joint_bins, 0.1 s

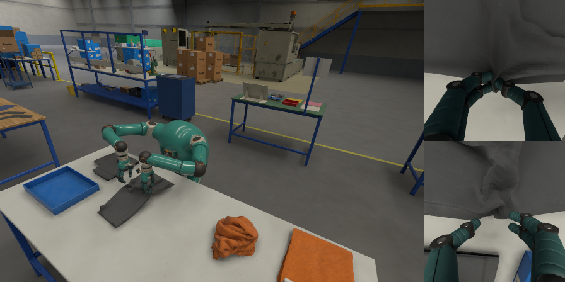R joints 125 51 -77 97 101 -91 63, 513 -54 72, 0 1 -100, 98 19 0, 49, tips 0 -34 146, 12 33 146, -12 33 147. L joints 109 62 -56 101 94 -103 64, 526 161 78, 0 -1 -100, -100 0 0, 0, tips 0 8 143, 12 -9 145, -12 -8 145. Torso joints 329. Base. Camera 1180 933 909, -78 -43 -45, -50 86 5

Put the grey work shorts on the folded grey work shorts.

127 128 129 128 128 127 119 99 128 128 128 128 128 128 128 128 128 128 128 128 128 128 128 128 0 128 128 128 128 128 128 128 128 128 128 128 128 128
